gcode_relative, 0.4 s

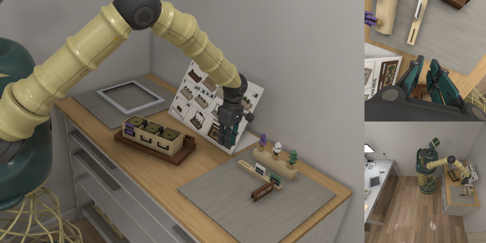R 809 -161 135, 0 1 -100, -89 -45 0, 18. Base. Camera 260 -1174 915, 29 80 -53, 95 -32 4

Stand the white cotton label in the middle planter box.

G91 G1 X73.5 Y-57.5 Z-6.7 A-0.2 B0.0 C-3.1 S18.1
